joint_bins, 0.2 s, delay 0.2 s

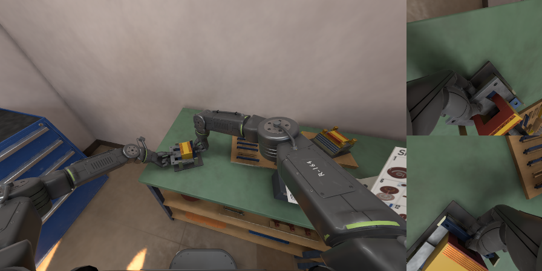R joints 82 2 -108 52 102 -69 124, 570 48 907, -19 66 -73, 14 -71 -69, 1, tips 11 32 105, 20 45 106, 4 46 105, -8 36 47, -19 35 42. L joints 51 52 -80 84 124 -35 100, 542 149 900, 28 -96 -2, -5 -3 100, 1, tips 12 -33 104, 19 -46 105, 4 -45 105, -8 -36 47, -18 -35 43. Torso joints 791. Base. Head 0 46. Camera 136 2 1462, 69 0 -72, 0 -100 0

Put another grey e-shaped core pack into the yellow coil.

129 129 128 129 128 127 128 17 128 126 128 128 130 128 128 129 128 128 128 128 128 128 128 141 127 116 131 113 125 149 17 128 129 128 128 126 128 128 126 128 128 128 128 128 128 128 128 128 128 128 128 128
